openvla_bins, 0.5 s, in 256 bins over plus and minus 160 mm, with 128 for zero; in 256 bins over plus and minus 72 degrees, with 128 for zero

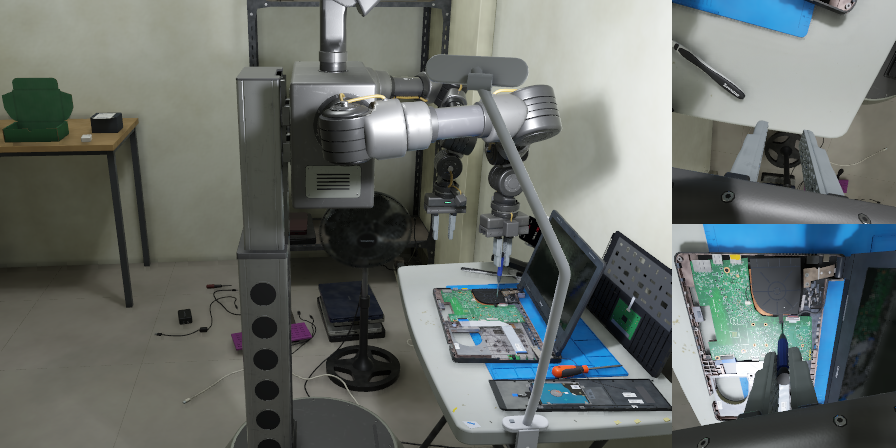R 414 92 1606, 1 96 29, 97 -8 22, 11. L 306 31 1835, -1 93 36, -100 2 -8, 33. Base. Camera 803, 1 -93 -36

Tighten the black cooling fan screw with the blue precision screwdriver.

130 124 133 128 110 121 1 128 128 128 128 128 128 76 128 128 128
